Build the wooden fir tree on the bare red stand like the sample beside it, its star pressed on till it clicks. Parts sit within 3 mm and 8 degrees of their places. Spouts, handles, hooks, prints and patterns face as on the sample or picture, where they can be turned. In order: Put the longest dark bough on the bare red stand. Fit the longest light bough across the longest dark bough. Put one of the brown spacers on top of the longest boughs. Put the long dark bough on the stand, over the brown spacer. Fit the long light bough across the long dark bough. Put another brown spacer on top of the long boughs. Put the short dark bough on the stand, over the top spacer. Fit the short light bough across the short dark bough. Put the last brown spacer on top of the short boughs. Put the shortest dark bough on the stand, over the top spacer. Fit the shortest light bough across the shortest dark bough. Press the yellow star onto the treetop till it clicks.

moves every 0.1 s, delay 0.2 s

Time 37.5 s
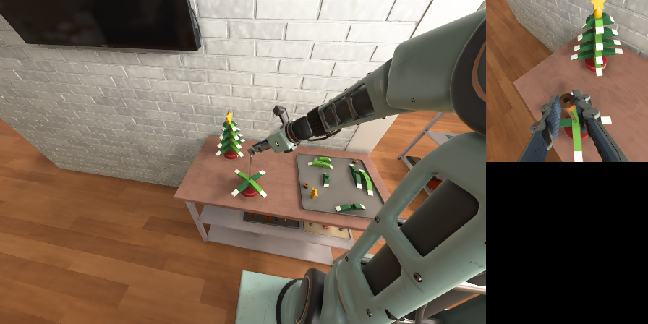C545 R509607368444571543562500579023e541506267

R500500500
hold
R500501500
R501505500
R501508500
R500510500
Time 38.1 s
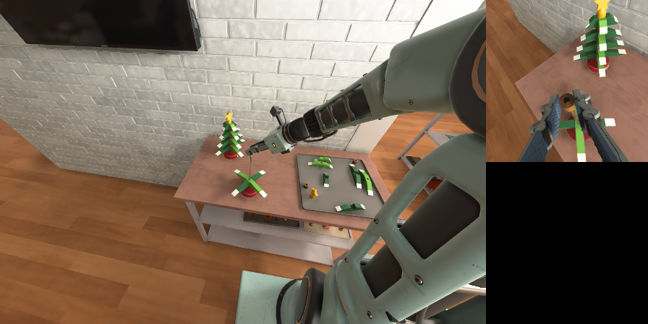C545 R507608368444571543562500579023e541506266

R500509500
R500505500
R500502500
hold
